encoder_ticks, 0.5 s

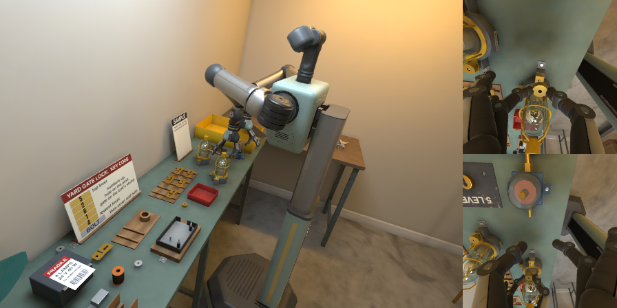R joints 103 60 -123 130 -61 -3 -39, 366 -238 144, -5 16 -98, -96 -27 1, 41, tips 0 -30 145, 23 103 129, 0 29 146, -23 103 129. L joints 100 -15 -120 96 -65 12 -146, 367 -74 117, -5 17 -98, -96 -26 0, 19, tips 0 19 144, 23 -79 145, 0 -17 146, -23 -79 145. Torso joints 876. Base. Camera -190 1159 824, 35 -82 -46, -87 -47 16
3215,2728,644,3531,1353,2015,1601,41,0,-30,145,23,103,129,0,29,146,-23,103,129,3187,1877,684,3138,1308,2186,387,19,0,19,144,23,-79,145,0,-17,146,-23,-79,145,876,0,0,2048

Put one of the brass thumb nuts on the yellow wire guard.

3216,2729,644,3531,1353,2015,1599,42,0,-32,145,23,102,129,0,29,146,-23,103,129,3161,1906,667,3165,1313,2145,386,4,0,5,139,23,-79,145,0,3,137,-23,-79,145,876,0,0,2048
